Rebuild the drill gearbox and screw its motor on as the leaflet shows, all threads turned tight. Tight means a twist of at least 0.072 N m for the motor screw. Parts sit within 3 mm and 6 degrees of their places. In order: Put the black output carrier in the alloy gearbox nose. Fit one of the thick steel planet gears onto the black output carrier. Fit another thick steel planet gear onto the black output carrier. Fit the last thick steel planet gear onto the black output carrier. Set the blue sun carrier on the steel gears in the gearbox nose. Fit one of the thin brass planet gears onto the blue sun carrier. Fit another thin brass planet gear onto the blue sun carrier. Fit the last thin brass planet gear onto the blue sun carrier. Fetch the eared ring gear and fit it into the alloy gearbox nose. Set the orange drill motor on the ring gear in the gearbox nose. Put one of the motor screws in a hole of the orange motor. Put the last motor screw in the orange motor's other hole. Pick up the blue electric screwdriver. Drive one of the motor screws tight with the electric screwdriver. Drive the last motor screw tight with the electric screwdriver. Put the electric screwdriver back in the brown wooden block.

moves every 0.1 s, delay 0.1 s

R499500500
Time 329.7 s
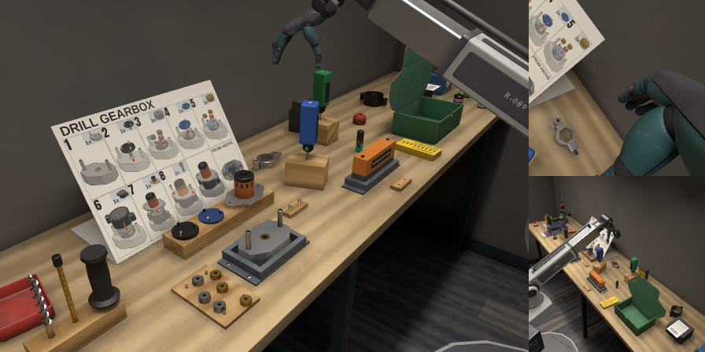C529 R520569530500600500405500533093t515490622i521603619m504605623r487605619l472601598e565529510

Rm500499500
Ri498500500m500485501r500493502l500498501
Ri496500500m500461494r500464501l501481507
R500500501i495500500m501442477r501441485l504457503
Rm502447465r503438464l509439482
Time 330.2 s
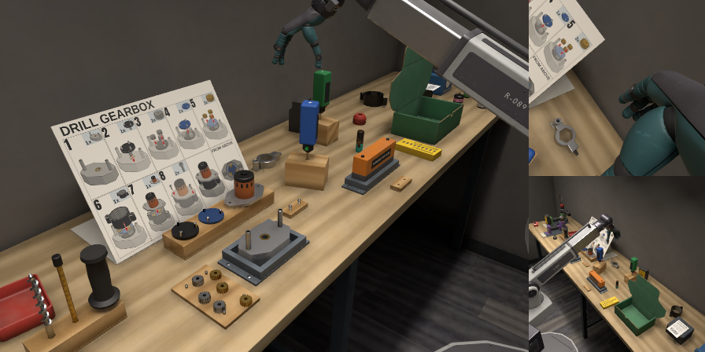C529 R520569529500600500405500533087t515490622i519603619m504580622r487585623l472592603e565529510

Rm502468470r505460461l509450468
Ri499500500m501488483r503483471
Rm501497493l503492483
Rr500498494
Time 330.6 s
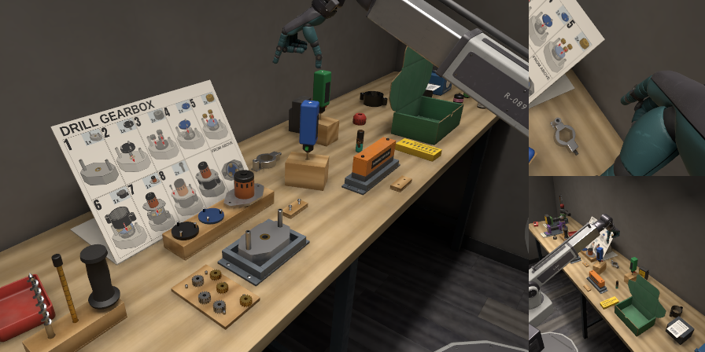C529 R520569530500600500405500533065t515490622i516603619m506537589r491532582l481534575e565529510

R496501496t500504500i500497501r500499497l501499497
R491501488500501500500t500508500i500494502
R484506479500502499500t500510500i499491503l501500499
R479513471499503499500t500511500i499490503
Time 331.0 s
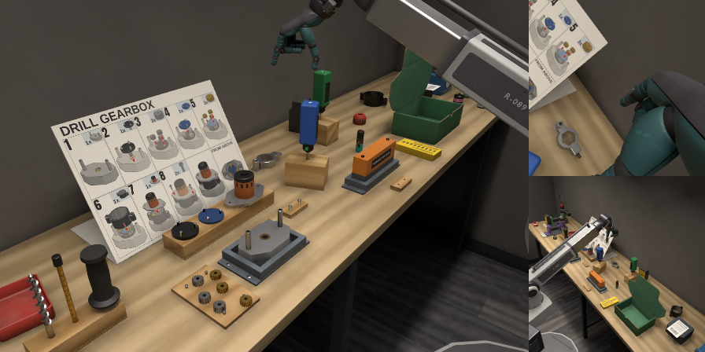C529 R518569526500600500406500534058t515495622i516599620m506537587r491531579l481532571e563530508

R475519466499504499500t500511500i499489502
R473522463499505499500t500512500i500489502
R471524462499505499500t500510500i500490501
R471524461499505499500t500504500i500495501r500500499l501500499
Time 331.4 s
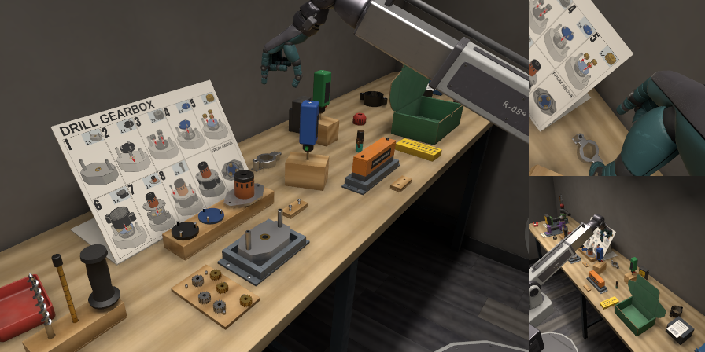C529 R505579509503600498409503540035t515510622i515585623m506537587r491531578l481532571e551537491

R472525462500504499500t501517498i501482500m500498496r500499496l501499497
R473524462500504499500t500496500i500499500m499500500r500500499l501500500
R472525462499505500500t500497500m500500501
R471524462499505500500t500495501i500506500m500501502
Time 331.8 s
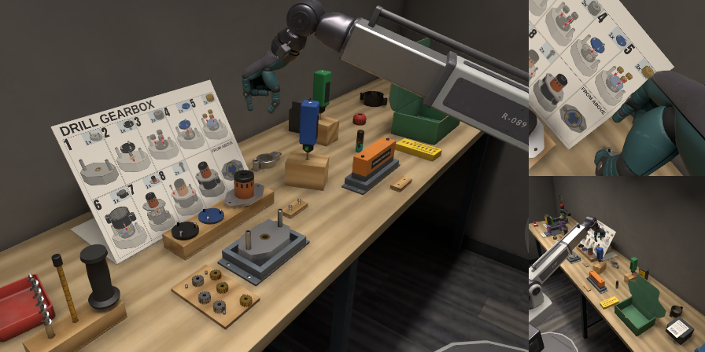C529 R495588494504600498411504546025t515516622i515576623m506536585r491531577l482532569e543544479

R472524462499504499500i500503500r500500501
R472524462499504499500
R472525462499505499500
R473525462499505499500
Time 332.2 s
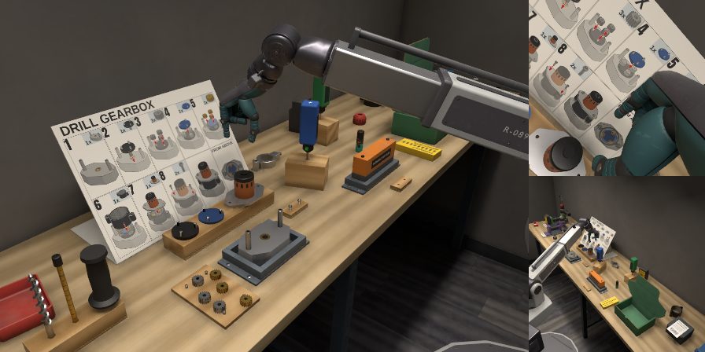C529 R483599477505600497415506552030t515514623i515581623m506536587r491531578l482532570e531552464

R473524462499504499500
R472524462499504499500
R472524463499505500500
R473524463499505500500
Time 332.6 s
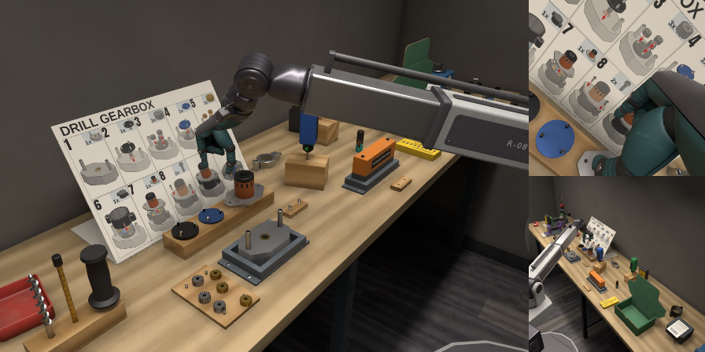C529 R471610460507600495419508558030t516514623i515581623m506536587r491531578l482532570e518561449

R474523464499504499500
R476522467499504499500
R480521472499503499500
R484518478499503500500
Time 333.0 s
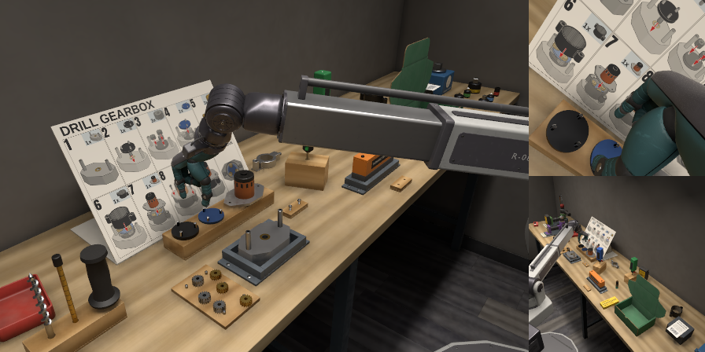C529 R460620445508600494423510563030t516514623i515581623m506536587r491531578l482532570e506569434

R488515484
R492513491500501500500
R496508496
R499503499
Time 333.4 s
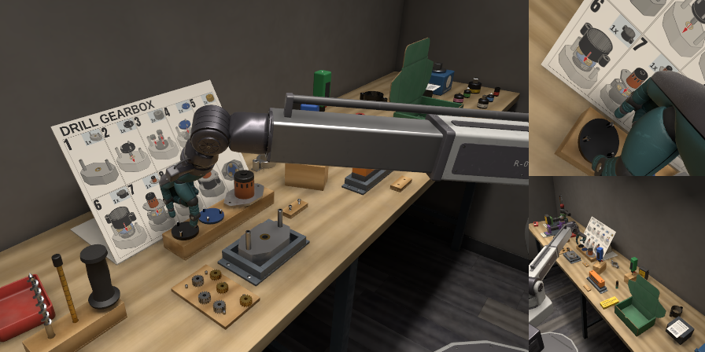C529 R455627438508599494425510565030t516514623i515581623m506536587r491531578l482532570e500576427

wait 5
R500499502
hold
hold
R500501501
R500508502499501500500
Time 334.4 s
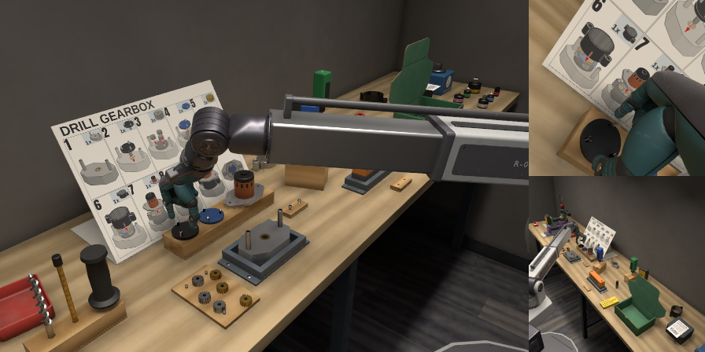C529 R455627438508599494425510565030t516514623i515581623m506536587r491531578l482532570e500576427

R500516504
R501516503
R501512502
R500506501
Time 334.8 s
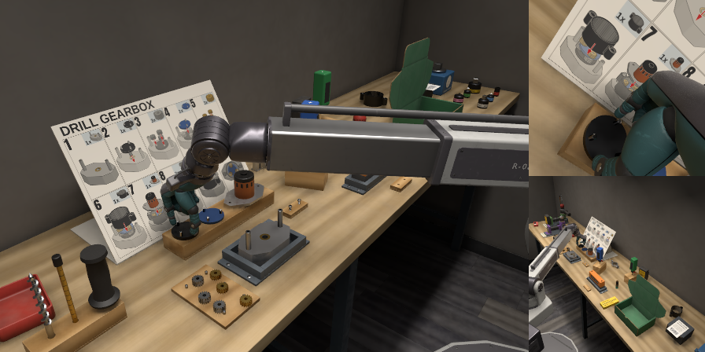C529 R456632439508599493425511565030t516514623i515581623m506536587r491531578l482532570e500581428

hold
Rt499501500
Ri500498500
R500503501
Rt500501500
Ri500497500
hold
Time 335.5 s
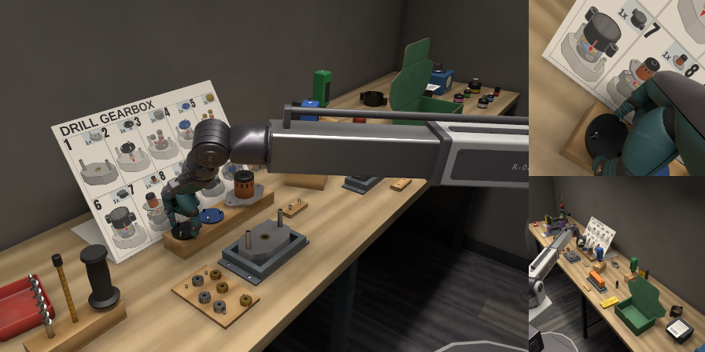C529 R456633439508599493425511565030t515514622i515580623m506536587r491531578l482532570e500581428

Rt499500500
Ri500497500
Rt500507499i500495500r500500499
Rt500509499i500493500m500499498r500500497l501500498
Rm500499496r500499496l501500497
R500503501t500509499i500492500m500498496r500499496
Rt501510499i501491500m500499496r500499496l501499497
Rt501511499i501490500m500499497r500499496
Rt500512498i501488499m500499497l501500498
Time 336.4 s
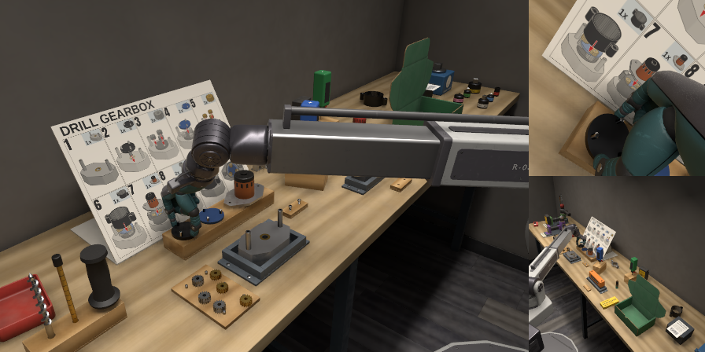C529 R456633439508599493425511565026t515516622i515579623m506535582r492530574l482532567e500581428

Rt500511498i501488499m500499497r500500497l501500498
R500503501t501512498i501486499r500500497
Rt501514498i501485499m500499498r500500497l501500499
Rt501517497i501482498m500499498r500500497l501500499
hold
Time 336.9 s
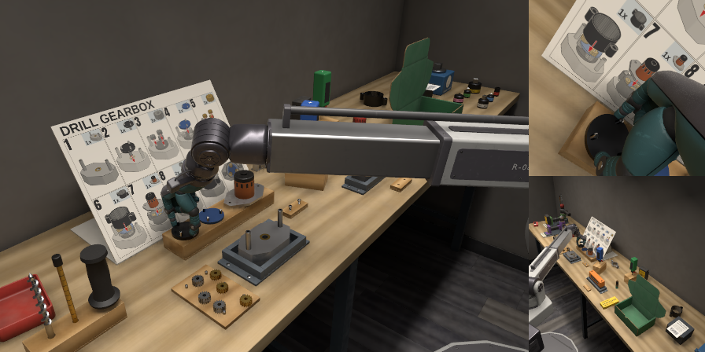C529 R455633439508599492425511565023t515517621i515578623m507533579r492530571l482531564e499581428

Rt501519496i502480497m500500498r500500497l501500499
Rt502521495i503479497m500500498l501500499
hold
Rt502524494i503477496m500500498r499500497l501500499
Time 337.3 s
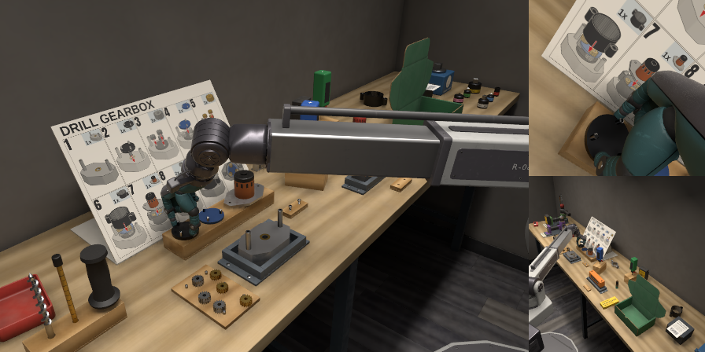C529 R455633439508599492425511565023t515517621i516577623m507533576r492530569l483531562e499581428

hold
R500502500t502526493i502475495m500500498r499500497l501500499
Rt502527492i502474495r500500497l501500499
Rt502528492i502473495m500499498l501500499
R501502501t503529491i503471494r500500497l501500499
Rt503530491i503470494m500500498l501500499
Rt503531490i503468493m500500498l501500499
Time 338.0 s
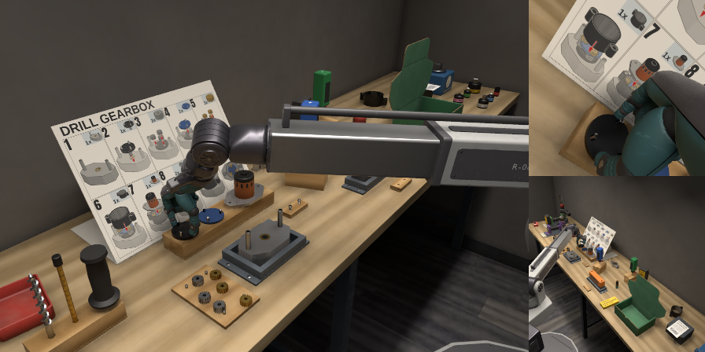C529 R455633439508599492425511565022t515518622i515577623m507533573r492529566l482531559e499581428

Rt503532489l501500499
Rt503533489i504467492m500500498r499500498
R500500501
R500496501
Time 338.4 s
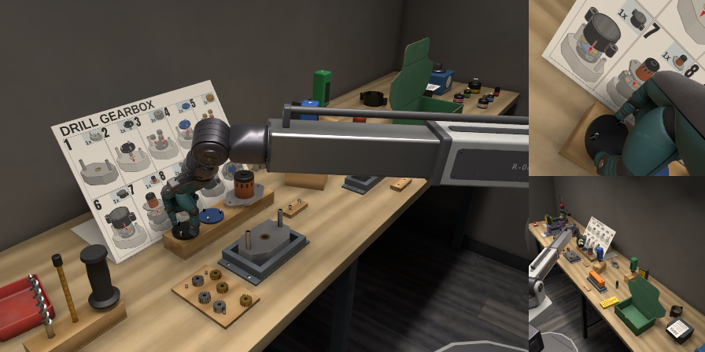C529 R456633439508599492425511565022t515518622i514577623m507533571r492529564l482531558e500581428

R501495501
R501496501
hold
hold
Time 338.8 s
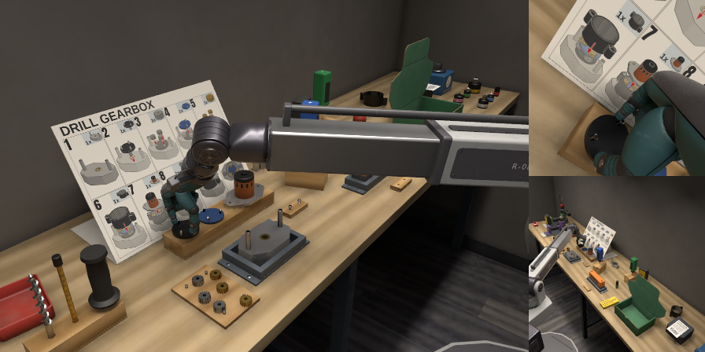C529 R456632439508599493425511565022t515517622i514576623m507533570r492529564l482531558e500580428

R500493500
R500487501
R501481501
R502477501
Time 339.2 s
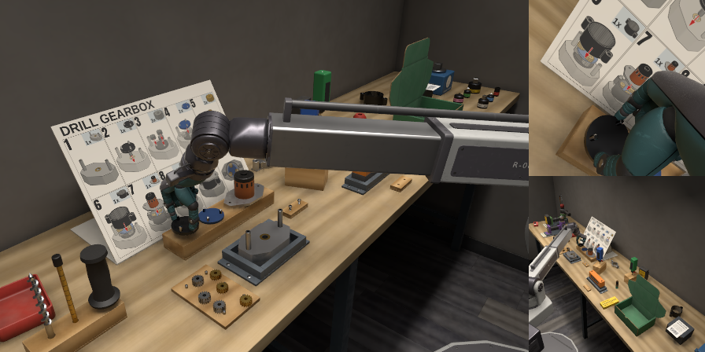C529 R456628439508599493425511565022t515517622i514576623m507533570r492529564l482531557e500578428

R509475499
R519474498499500499500
R531480496499499499500
R540487495499499499500
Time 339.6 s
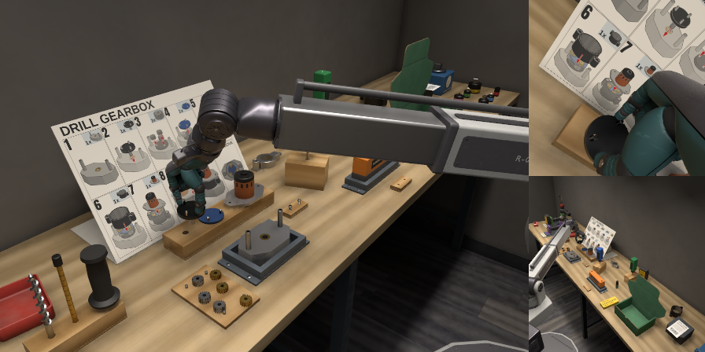C529 R461618438508599492425511565022t515517622i514576623m507533570r492529564l482531557e504569427

R545494494499499499500
R544498494
R541500494499499499500
R536502495
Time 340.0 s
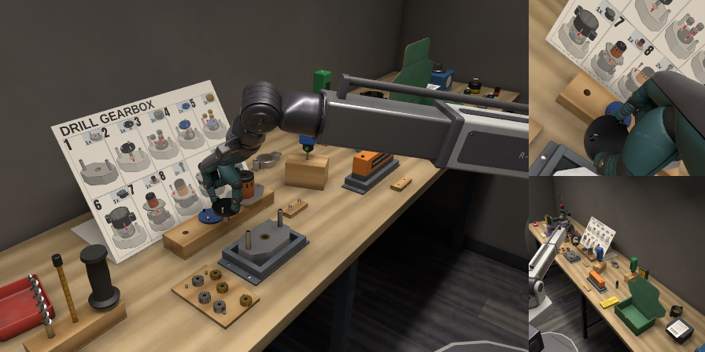C529 R480616435509599491424512564022t515517622i514576623m507533570r492529564l482531557e521566426

R531504496499500498500t502534488i505469493l501500500
R527505497
R522507498
R516509499500499499500
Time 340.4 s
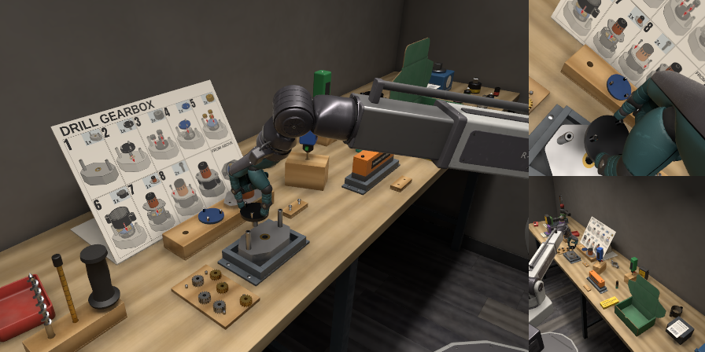C529 R493618433510599491424514564022t514517622i515576623m507533570r492529564l482531557e535568424

R510509500
R505508500
R501505501
R500501501499500500500
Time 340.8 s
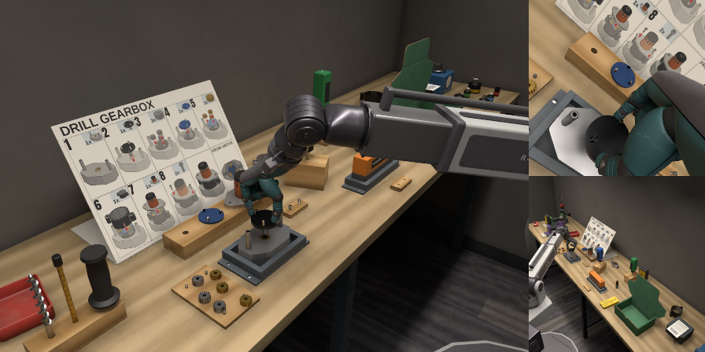C529 R497622432511599491424514563022t513517622i515576623m507533570r492529564l482531557e540571424

hold
hold
Rt505534488r500500499
R500501502498503501500
R500503503496506502500
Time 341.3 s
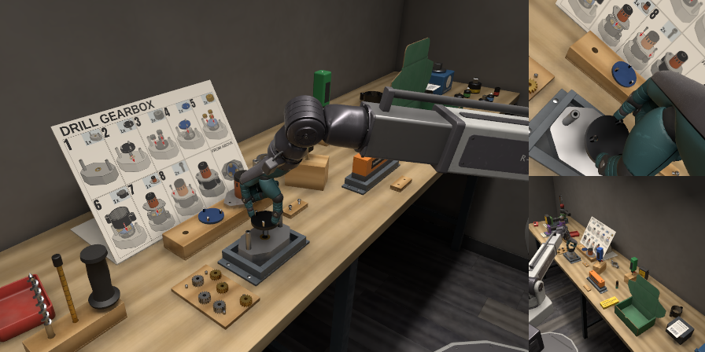C529 R497622432511599490424515563022t513517622i515576623m507533570r492529564l482531557e540571424

R500504503
R500505501499502501500
R500505501
R500505501
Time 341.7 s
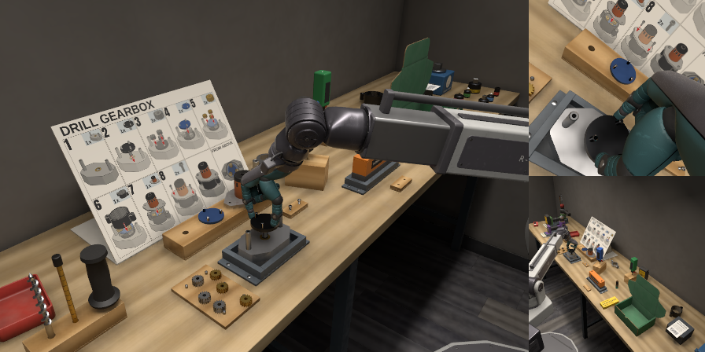C529 R497624432508599486427515567022t514517622i515576623m507533570r492529564l482531557e541573425

R500505501
R500505501
R499505501
R499505501t506534488
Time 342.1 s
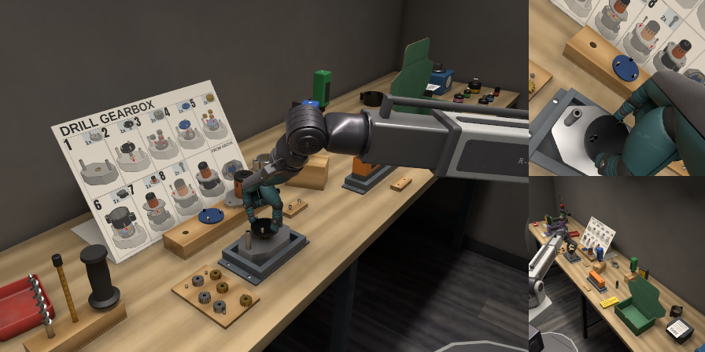C529 R497626432508599486427515567022t514517622i515576623m507533570r492529564l482531557e541575425

R500505501
R500505501
R500505501
R500505501
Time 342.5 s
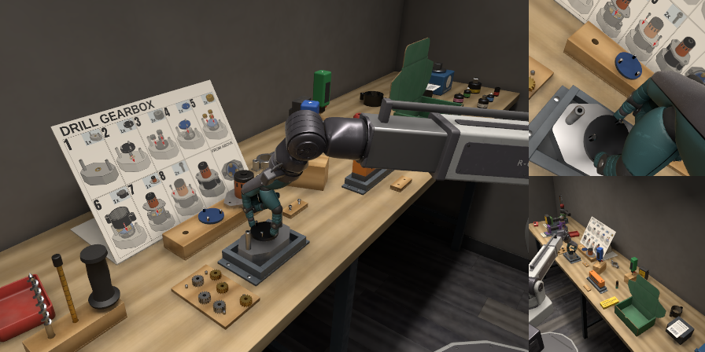C529 R497629432508599486427515567022t515517622i515576623m507533570r492529564l482531557e541577425

R500505501
R500504501
hold
R499499501
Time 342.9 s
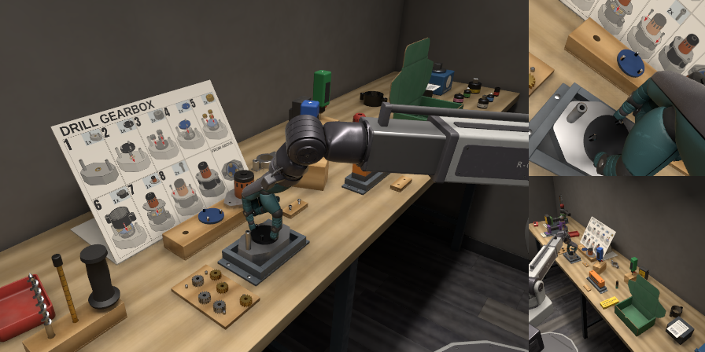C529 R497631432508599486427515567022t515517622i515576623m507533570r492529564l482531557e541579425

hold
hold
hold
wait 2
R500500501t502518496i501484498
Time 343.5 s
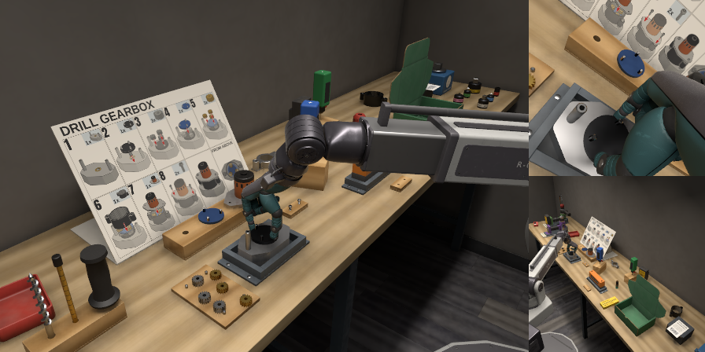C529 R497630432508599486427515567022t515517622i515576623m507533570r492529564l482531557e541579425

Rt500499500i500499500r500500501l501500500
Ri500501500r500500499l500500499
Rt500499500r500500499l500500501
Rt500498500i500501500r500500499l500500501
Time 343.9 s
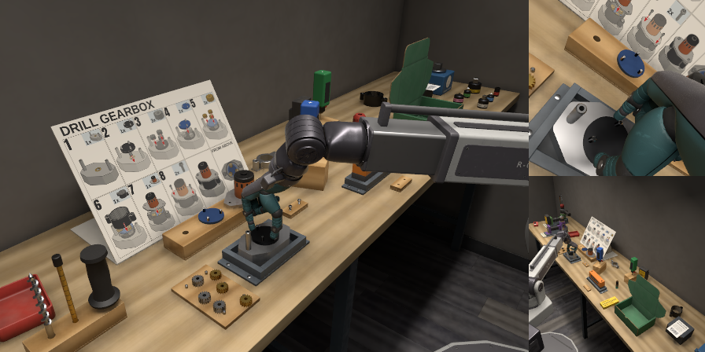C529 R497630432508599486427515567024t515516622i515577623m507533570r492529564l482531557e541579425

Rt500498500i500502500l500500501
Rt500495500i500506500m500500501r500500501
Rt500495500i500508500m500501508r499501505l500501504
Rt500497500i500508500m500502509r499500506l501501508
Rt500500499i500502500m500502509r500499507l501500508
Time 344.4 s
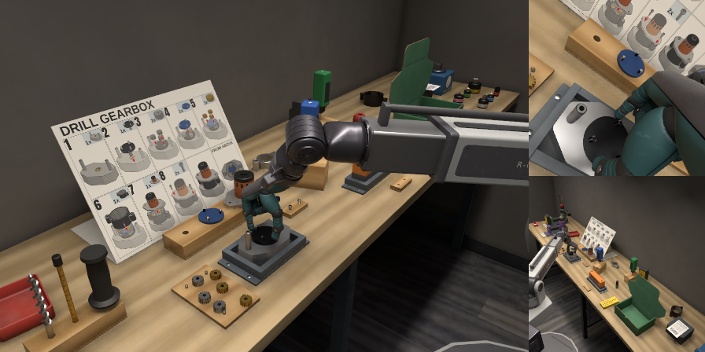C529 R497630432508599486427515567032t515511622i515583623m507533574r492529566l482531559e541579425

Rt500501500m500503508r500501508l500501508
Rt500501500m499502507r500502506l500502504
R500496501t500501500m499501506r499502505l500502504
R500489501i500499500
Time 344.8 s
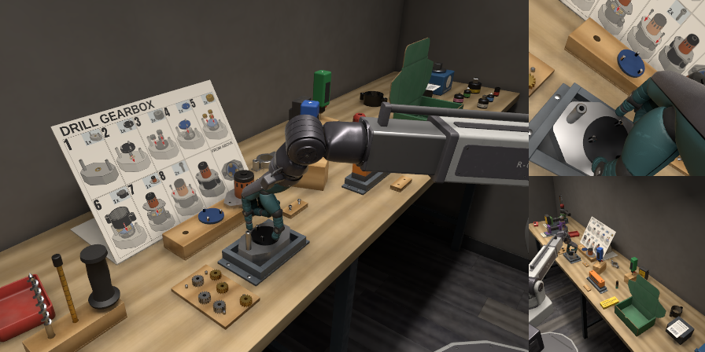C529 R497630432508599486427515567033t515512622i515585623m506536584r492530575l482532567e541578425

R500484501i500499500l500500503
R500482501i500498500l500500501
R500486501l500500501
R500493501l501500501
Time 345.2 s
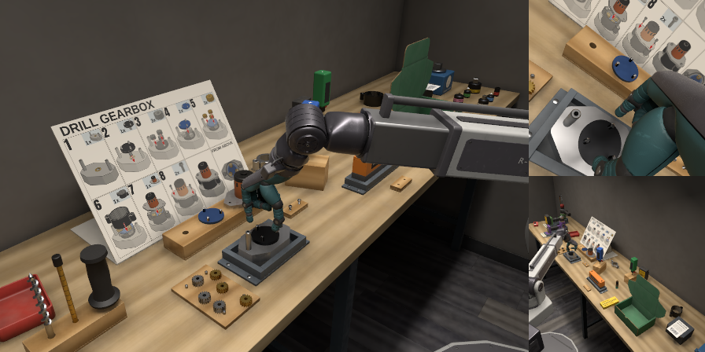C529 R497625432508599486427515567031t515513622i515583623m506536586r491531578l482532570e541574425

hold
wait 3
Ri500501500m500501501
Rt500495501i502507499m500506511
Rt500486501i503514498m499525528
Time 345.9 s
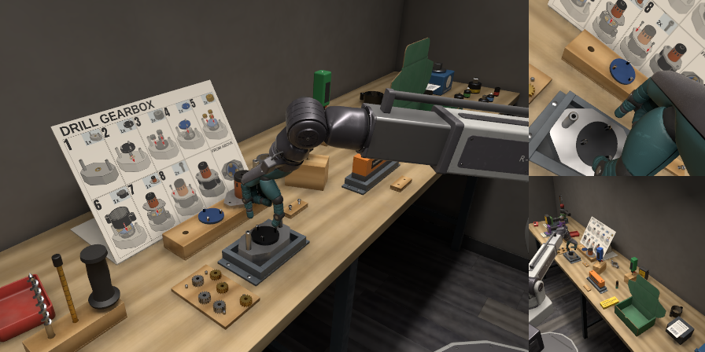C529 R497623432508599486427515567031t515513622i515583623m506536587r491531578l482532570e541573425

Rt500480501i506518497m498545534
Rt500482500i506515497m500556525
Rt500489499i505509498m502542512
Ri503504499m502528501
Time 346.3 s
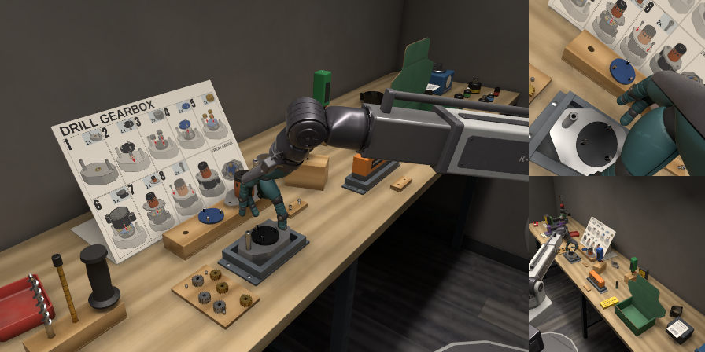C529 R497623432508599486427515567085t515493623i522601620m505585623r491531578l482532570e541573425

Rm501513499
Rm500507499
R497496500500499500500t500503500i500497501m500496500
R494489497t500507500i500494502m500491500
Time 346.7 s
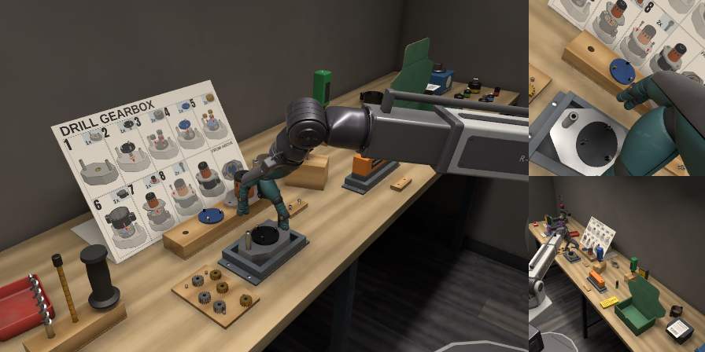C529 R497623432508599486427515567093t515490622i524603619m506604623r491531578l482532570e541573425

R487485490502498501500t500510500i500491503m500488500
R477486481503497502500t500511500i500490503m500489500
R468490475503496502500t500511500i500489502m500489500
R463495471503496502500t500511500i500489501m500489500
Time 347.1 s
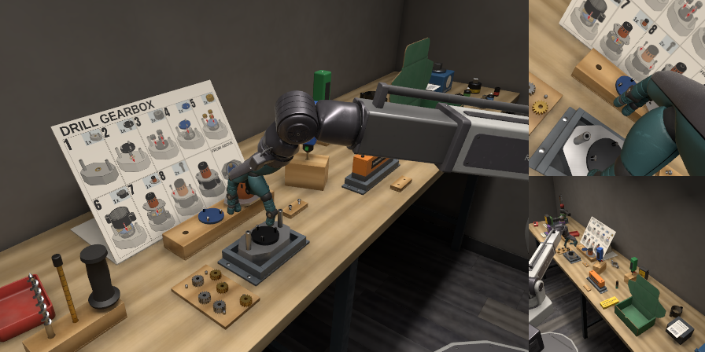C529 R490617426507599490425512565076t515501622i524593622m506591623r491531578l482532570e536568420

R462502470503496503500t500510500i500489501m500489500
R463508469503496503500t500508500i500489500m500489500
R468515473504496503500t500507500i500489500m500489500
R474524479503496503500t500506500i500491500m500489500
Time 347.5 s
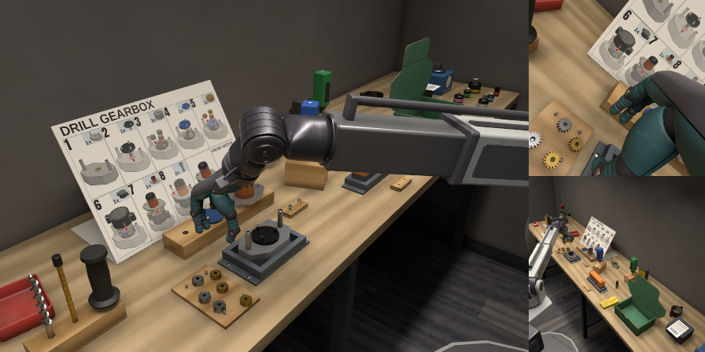C529 R474619413504600495421506560051t515513622i524579623m506577623r491531578l482532570e522569407

R483528486502496503500t500506500i500495500m500494500
R491528493502497502500t500507500i500494500m500496500
R496523497502498501500t500508500i500495500
R498517499501499501500t500508500
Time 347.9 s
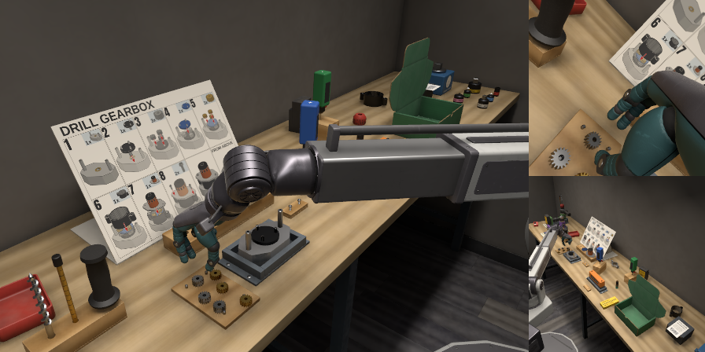C529 R467630407501600500417501556035t515520622i524571623m506569623r491531578l482532570e516580400

R500511500t500507498i499494499m500495498r500500498l501500500
R500505501t500501500i500499500m500499500r500501500l500500501
Rt500501500
Rm500502501
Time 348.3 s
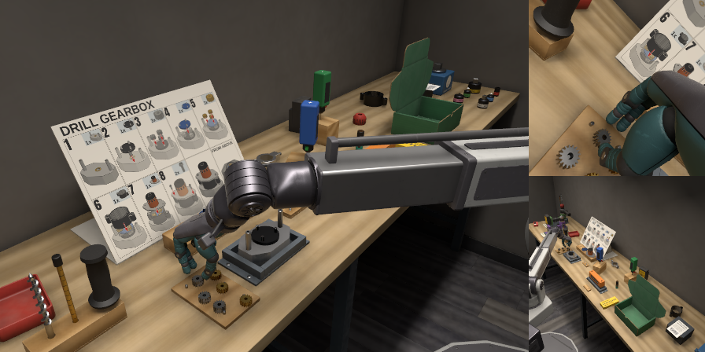C529 R467634407501600500417500556026t515526622i524567623m506567623r491532579l482532571e516585400

hold
R500503501r500499499
R500509502
R500513502t500504500i500495500m500496500
R500512501t500505500i500494500m500494500
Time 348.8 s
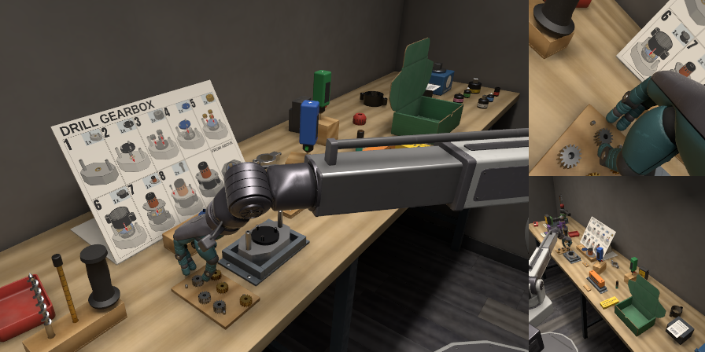C529 R467636407501600500417500556026t515527622i524568623m506568623r491531578l482532571e516586400

R500508501t500505500i500494499
Rt500505500i500494499m500494500
Rt500504500m500494500
Rt499500500i500502501m500497500
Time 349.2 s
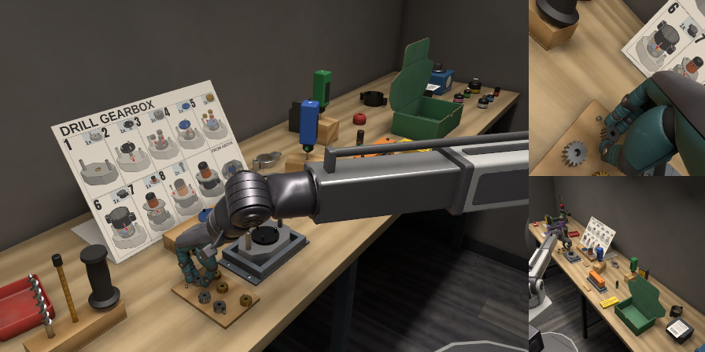C529 R467640407501600500417500556015t516532622i524561623m506562623r491531578l481532571e516589400

Rt500505498i499501500m500498498r500500499l501500499
Rt501511496i499498499m500496497r500499496l501500497
Rl502499496
Rt500507497r500499496l502499496
